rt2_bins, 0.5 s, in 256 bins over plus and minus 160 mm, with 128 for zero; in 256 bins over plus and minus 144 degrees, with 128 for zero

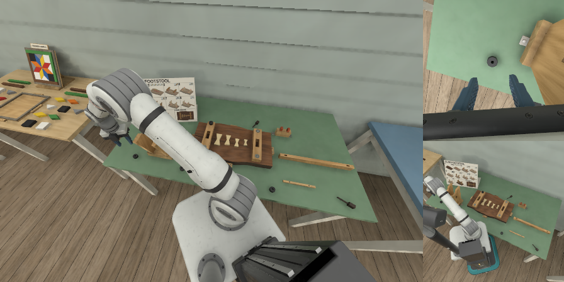R 598 333 146, 0 -1 -100, -25 -97 0, 49. Base. Camera -11 116 777, 52 -27 -81, -46 -89 0

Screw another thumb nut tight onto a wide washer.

0 124 133 60 128 128 142 141 128 128 128
